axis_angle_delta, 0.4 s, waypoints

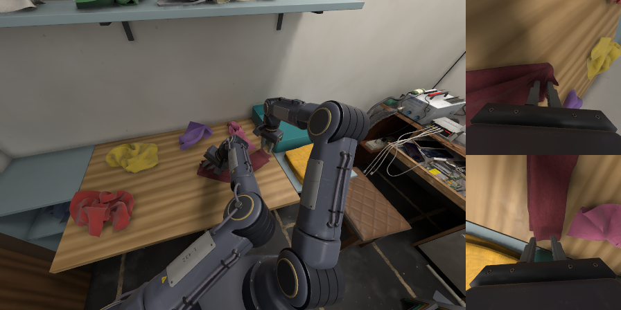R 563 -339 846, 1 0 -100, 88 48 1, 30. L 562 -46 810, 36 53 -77, 44 63 64, 14. Base. Camera 50 -24 1422, 65 -19 -73, -28 -96 0

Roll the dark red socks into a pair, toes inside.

right position: 0.0 0.0 0.0
left position: -1.3 -1.7 0.4; rotation: 0.98 0.06 -0.17 0.3
base: 0.0 0.0 0.0
